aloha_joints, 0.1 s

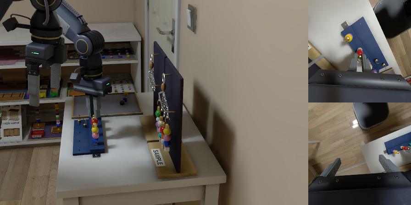R joints 1 7 -4 98 -19 80 18, 377 -312 268, -11 2 -99, 30 95 -2, 110. L joints -39 57 -13 80 -8 54 89, 486 -55 92, 0 0 -100, -80 61 0, 12. Torso joints 515. Base. Camera 486 -1196 594, 15 91 -38, 99 -16 0
[-0.689, 0.993, -0.226, 1.399, -0.139, 0.948, 1.558, 0.10, 0.018, 0.119, -0.070, 1.719, -0.337, 1.402, 0.315, 1.00, 0.515, 0.000, 0.000, 0.000]

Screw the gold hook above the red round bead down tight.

[-0.618, 0.989, -0.114, 1.391, -0.249, 0.970, 1.155, 0.00, 0.018, 0.119, -0.070, 1.719, -0.338, 1.402, 0.315, 1.00, 0.515, 0.000, 0.000, -0.001]
